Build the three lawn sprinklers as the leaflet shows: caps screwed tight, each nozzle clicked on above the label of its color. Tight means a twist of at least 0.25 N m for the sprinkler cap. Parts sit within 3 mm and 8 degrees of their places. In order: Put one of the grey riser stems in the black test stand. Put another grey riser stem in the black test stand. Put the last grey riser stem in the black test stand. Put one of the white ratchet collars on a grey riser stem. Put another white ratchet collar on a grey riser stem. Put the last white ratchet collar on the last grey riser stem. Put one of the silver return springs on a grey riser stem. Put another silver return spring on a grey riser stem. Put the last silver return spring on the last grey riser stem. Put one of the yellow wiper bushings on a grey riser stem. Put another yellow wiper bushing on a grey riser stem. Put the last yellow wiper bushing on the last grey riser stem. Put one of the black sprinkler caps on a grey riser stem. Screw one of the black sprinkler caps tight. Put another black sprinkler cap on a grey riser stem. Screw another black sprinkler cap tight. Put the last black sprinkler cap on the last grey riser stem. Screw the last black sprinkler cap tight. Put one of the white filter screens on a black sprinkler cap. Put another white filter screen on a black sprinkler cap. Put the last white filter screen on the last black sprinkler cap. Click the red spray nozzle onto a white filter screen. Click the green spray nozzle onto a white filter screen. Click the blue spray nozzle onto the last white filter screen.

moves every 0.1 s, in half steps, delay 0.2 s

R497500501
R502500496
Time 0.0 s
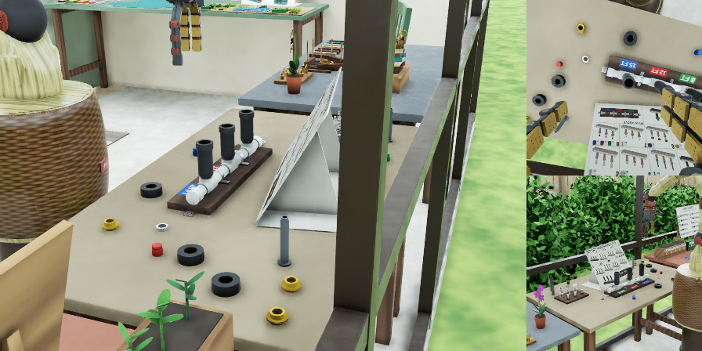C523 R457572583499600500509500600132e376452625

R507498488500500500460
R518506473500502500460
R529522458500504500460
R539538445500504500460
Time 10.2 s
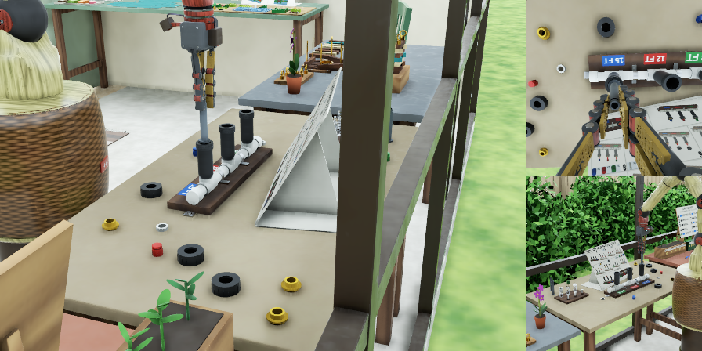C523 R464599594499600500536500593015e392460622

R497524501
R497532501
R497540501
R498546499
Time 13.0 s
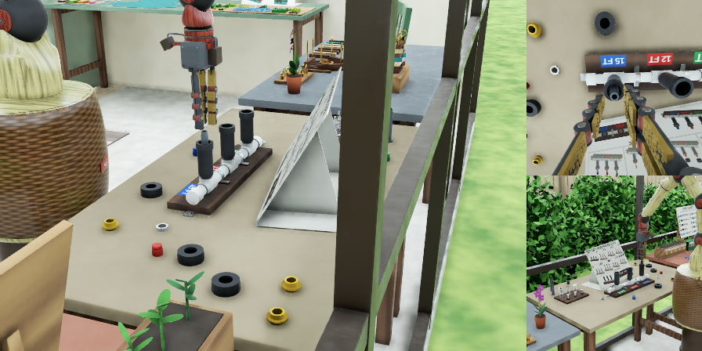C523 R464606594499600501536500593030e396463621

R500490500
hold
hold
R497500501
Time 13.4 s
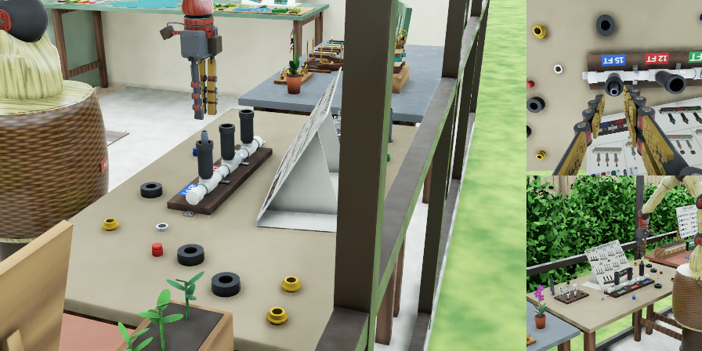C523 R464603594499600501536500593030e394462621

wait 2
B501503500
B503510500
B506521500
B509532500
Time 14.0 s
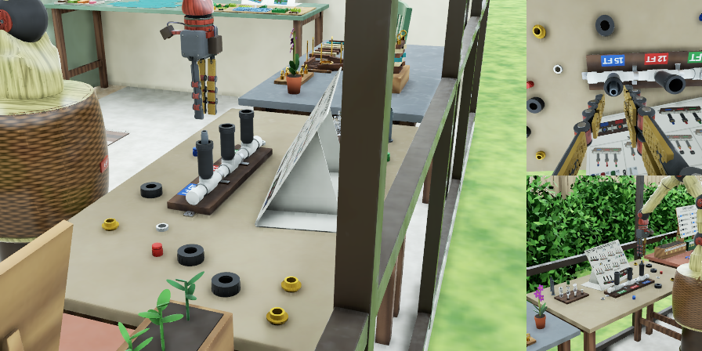C523 R465603595499600501536499593030e395462623

B512541500
B515550501
B517556501
B518561500
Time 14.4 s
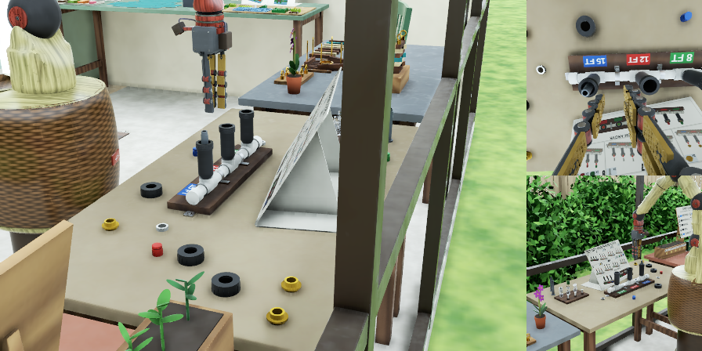C523 R471603612499600501535500594030e401462640

B519563500
B519563500
B518561501
B516558501
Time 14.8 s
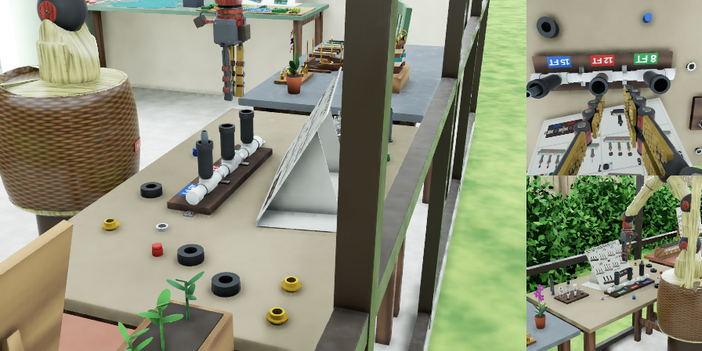C523 R483603642499600501535500594030e412462665

B515552500
B513544500
B510534500
B507523500
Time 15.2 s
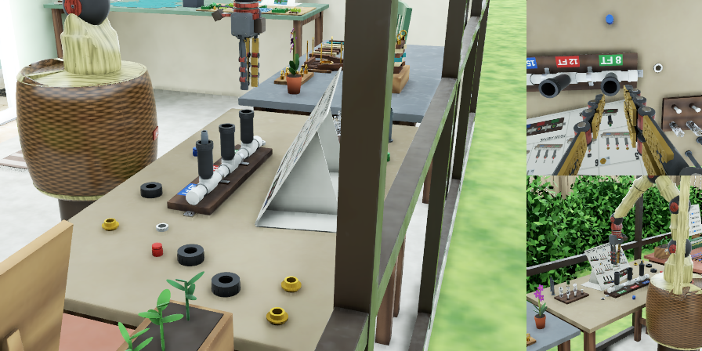C523 R491603663499600500535500594030e420462687

B504512500
hold
hold
hold
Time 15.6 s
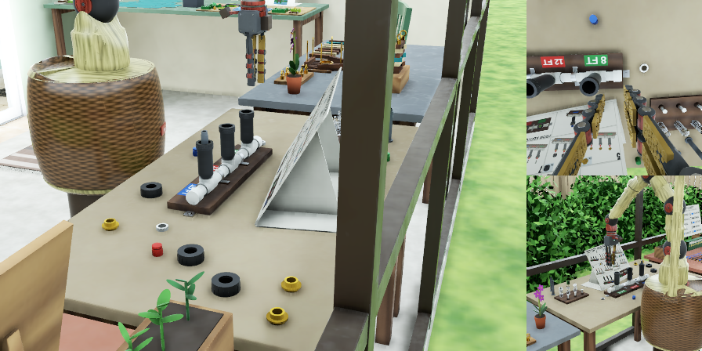C523 R493603667499600500535500594030e422462694

hold
R507496505
R518492510500500500503
R538496518
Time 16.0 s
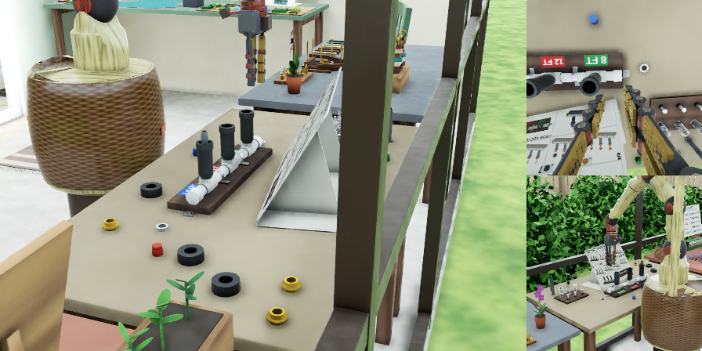C523 R494602667499600501535500594030e423462694

R558506527
R576514535
R587520541
R590520543
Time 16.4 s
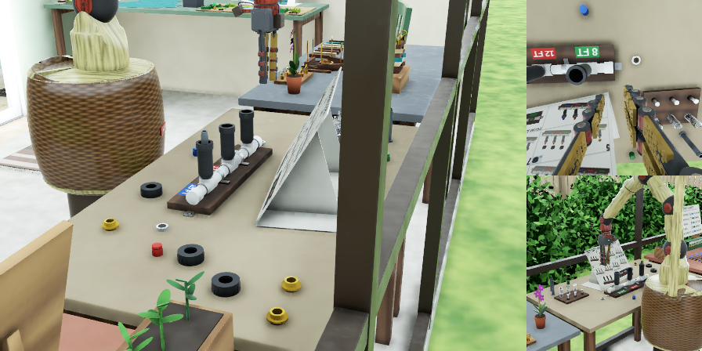C523 R505603672498600500535500594033e431465695

R590520543
R590522543
R591524541
R591524541
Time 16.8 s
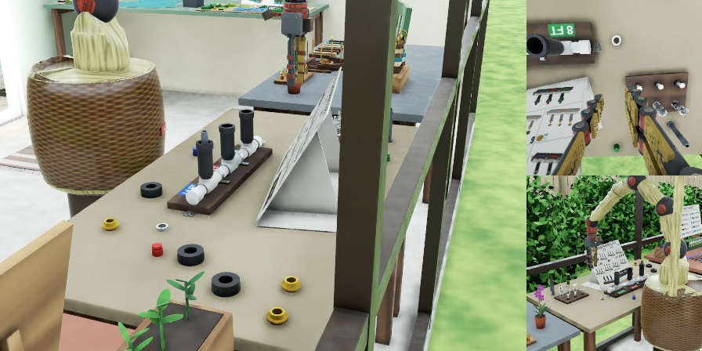C523 R528608682498600500535501594033e446473697

R591524541
R590524543
R591526541
R591526541
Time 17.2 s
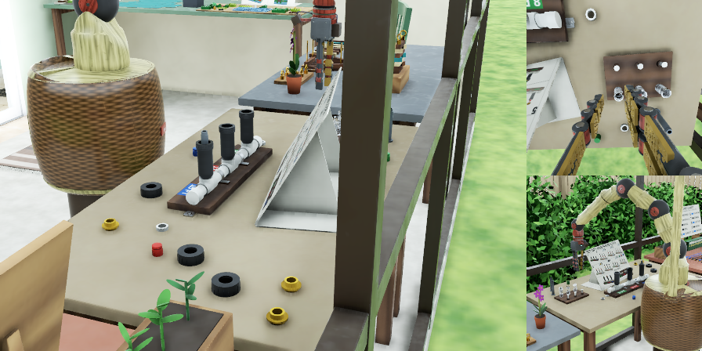C523 R548614692498600500535501594033e460485700

R589526540
R589528540
R587530540499500497500
R575528534
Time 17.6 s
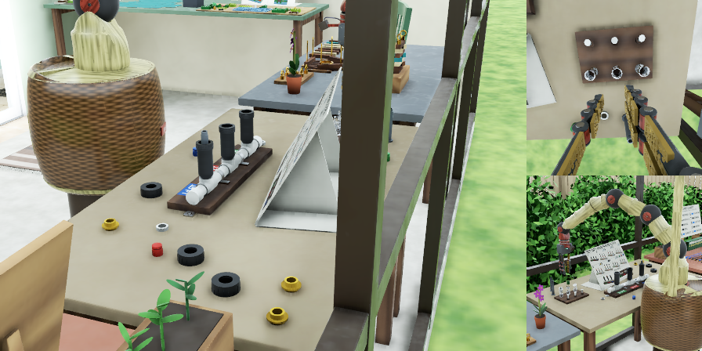C523 R568620700498600500535501594033e474500705

R558522527
R540516517
R525514508
R510510502
